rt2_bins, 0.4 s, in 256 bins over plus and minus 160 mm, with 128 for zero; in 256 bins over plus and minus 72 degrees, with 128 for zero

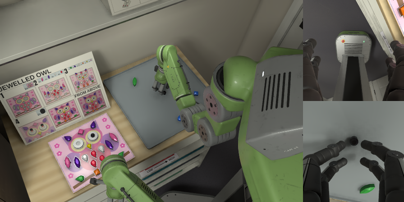R 268 -567 39, 0 0 -100, 49 87 -1, 26, tips 18 -21 147, 18 21 147, -18 20 146, -18 -21 147. L 388 6 135, 0 0 -100, 0 -100 0, 126, tips 18 74 147, 18 -74 147, -18 -74 147, -18 74 147. Base. Camera 291 284 1224, 2 -54 -84, -99 -11 5

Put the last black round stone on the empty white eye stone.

0 129 128 116 128 128 128 201 128 128 128 128 128 128 128 128 128 128 128 128 128 128 128 128 128 128 0 128 128 128 128 128 128 128 128 128 128 128 128 128 128 128
